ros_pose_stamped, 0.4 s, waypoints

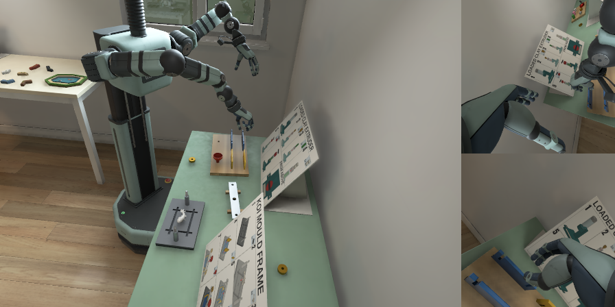R 487 193 107, -1 1 -100, 82 58 0, 22, tips 13 22 104, 20 57 105, 5 57 105, -9 34 56. L 400 299 330, 0 0 -100, -100 0 0, 81, tips 13 10 103, 18 -89 104, 3 -89 105, -11 -90 102. Base. Camera 1057 -772 792, -44 67 -60, 81 58 6
right_pose: {position: {x: 0.4866, y: 0.1929, z: 0.1071}, orientation: {x: -0.460, y: -0.888, z: -0.002, w: 0.006}}
right_gripper: {position: 0.0219}
right_thumb: {thumb_x: 0.0127, thumb_y: 0.0223, thumb_z: 0.1045}
right_index: {index_x: 0.0198, index_y: 0.0568, index_z: 0.1053}
right_middle: {middle_x: 0.0054, middle_y: 0.0568, middle_z: 0.1052}
right_ring: {ring_x: -0.0088, ring_y: 0.0340, ring_z: 0.0555}
left_pose: {position: {x: 0.4005, y: 0.2994, z: 0.3296}, orientation: {x: 0.707, y: -0.707, z: -0.001, w: 0.000}}
left_gripper: {position: 0.0806}
left_thumb: {thumb_x: 0.0126, thumb_y: 0.0103, thumb_z: 0.1033}
left_index: {index_x: 0.0177, index_y: -0.0890, index_z: 0.1043}
left_middle: {middle_x: 0.0033, middle_y: -0.0895, middle_z: 0.1053}
left_ring: {ring_x: -0.0106, ring_y: -0.0901, ring_z: 0.1021}
base: {forward: 0.0000, left: 0.0000, turn_left: 0.000}

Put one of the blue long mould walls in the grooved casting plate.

right_pose: {position: {x: 0.4839, y: 0.1951, z: 0.0561}, orientation: {x: -0.453, y: -0.892, z: -0.007, w: 0.003}}
right_thumb: {thumb_x: 0.0128, thumb_y: 0.0222, thumb_z: 0.1045}
right_index: {index_x: 0.0198, index_y: 0.0567, index_z: 0.1053}
right_ring: {ring_x: -0.0088, ring_y: 0.0340, ring_z: 0.0556}
left_pose: {position: {x: 0.4005, y: 0.2988, z: 0.3298}, orientation: {x: 0.707, y: -0.707, z: -0.001, w: 0.000}}
base: {forward: 0.0001, left: 0.0001, turn_left: 0.000}
